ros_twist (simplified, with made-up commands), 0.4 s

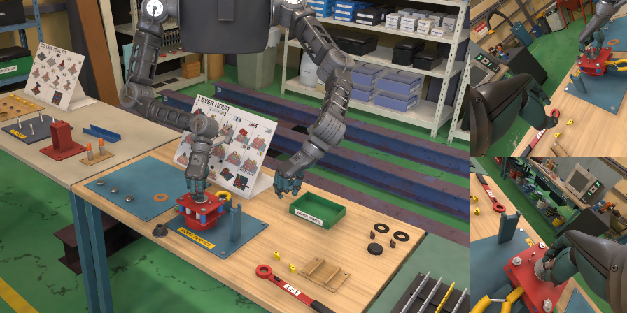R 502 -90 111, 0 3 -100, 95 -32 -1, 15, tips 15 31 124, 24 60 125, 6 62 125, -10 43 56. L 667 165 215, -1 0 -100, -32 95 1, 17, tips 15 -25 125, 15 -70 125, 6 -43 74, -10 -40 66. Base. Camera 1833 -68 947, -88 6 -46, 6 100 2

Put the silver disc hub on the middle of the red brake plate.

right_twist: {linear: {x: 0.000, y: 0.000, z: -0.007}, angular: {x: 0.00, y: 0.00, z: 0.00}}
right_gripper: {position: 0.020}
right_thumb: {thumb_x: -0.004, thumb_y: -0.046, thumb_z: 0.013}
right_index: {index_x: 0.005, index_y: 0.026, index_z: 0.005}
right_middle: {middle_x: 0.000, middle_y: 0.027, middle_z: 0.008}
right_ring: {ring_x: 0.000, ring_y: 0.000, ring_z: 0.000}
left_twist: {linear: {x: 0.000, y: 0.000, z: 0.000}, angular: {x: 0.00, y: 0.00, z: 0.00}}
left_gripper: {position: 0.017}
left_thumb: {thumb_x: 0.000, thumb_y: 0.000, thumb_z: 0.000}
left_index: {index_x: 0.000, index_y: 0.000, index_z: 0.000}
left_middle: {middle_x: 0.000, middle_y: 0.000, middle_z: 0.000}
left_ring: {ring_x: 0.000, ring_y: 0.000, ring_z: 0.000}
cmd_vel: {linear: {x: 0.000, y: 0.000}, angular: {z: 0.000}}
